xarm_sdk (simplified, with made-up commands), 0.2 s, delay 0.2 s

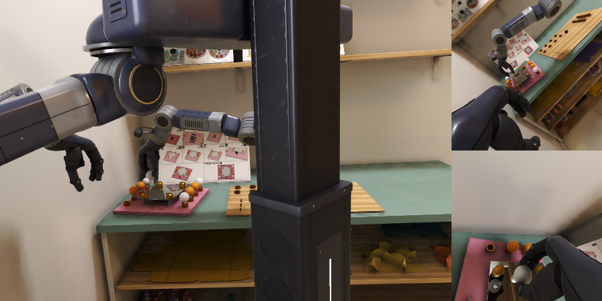R 655 -137 133, -1 0 -100, 100 7 -1, 26, tips 15 27 124, 25 67 126, 6 68 125, -10 42 56, -22 42 51. L 340 209 243, 7 -12 -99, -50 86 -14, 41, tips 15 -19 124, 24 -75 125, 6 -74 125, -10 -40 66, -21 -39 60. Base. Camera -475 501 460, 73 -66 -20, -68 -73 -6
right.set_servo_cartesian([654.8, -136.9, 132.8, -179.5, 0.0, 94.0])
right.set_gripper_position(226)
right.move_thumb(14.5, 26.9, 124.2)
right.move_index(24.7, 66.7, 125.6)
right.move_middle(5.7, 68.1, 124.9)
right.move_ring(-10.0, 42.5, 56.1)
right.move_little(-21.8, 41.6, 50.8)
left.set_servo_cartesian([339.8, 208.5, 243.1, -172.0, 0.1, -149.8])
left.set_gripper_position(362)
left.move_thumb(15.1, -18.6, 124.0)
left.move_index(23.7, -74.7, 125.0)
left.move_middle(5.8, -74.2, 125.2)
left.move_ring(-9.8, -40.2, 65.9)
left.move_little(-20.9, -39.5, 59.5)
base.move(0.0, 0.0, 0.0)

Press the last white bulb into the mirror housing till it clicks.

right.set_servo_cartesian([703.6, -61.4, 113.2, -179.9, 0.1, 85.1])
right.set_gripper_position(94)
right.move_thumb(18.8, 60.5, 110.4)
right.move_index(21.2, 48.0, 119.1)
right.move_middle(5.3, 51.4, 118.1)
right.move_ring(-10.1, 42.7, 55.8)
right.move_little(-21.3, 41.2, 51.6)
left.set_servo_cartesian([339.8, 209.0, 243.3, -172.0, 0.1, -149.8])
left.set_gripper_position(361)
left.move_thumb(15.0, -18.8, 124.0)
left.move_index(23.7, -74.6, 125.0)
left.move_middle(5.8, -74.6, 124.8)
left.move_ring(-9.9, -40.2, 65.7)
left.move_little(-21.0, -39.4, 59.3)
base.move(-0.1, 0.1, 0.0)
